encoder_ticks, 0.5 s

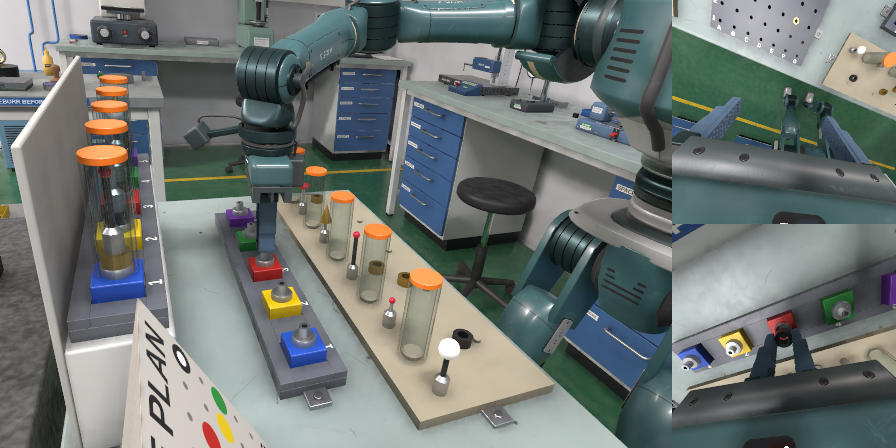R joints 86 32 -99 69 -90 78 -126, 568 -214 924, 0 0 -100, -29 -96 0, 21. L joints -25 130 41 117 126 -81 47, 370 251 1159, 0 0 -100, 0 -100 0, 110. Torso joints 442. Base. Camera 794 304 1213, -49 -76 -42, -86 51 8
3022,2411,925,2833,1029,2940,613,21,1759,3532,2512,3375,3480,1123,2580,110,442,0,0,2048

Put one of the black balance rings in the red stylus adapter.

3013,2408,922,2827,1025,2931,611,18,1759,3532,2512,3375,3480,1123,2580,110,442,0,0,2048
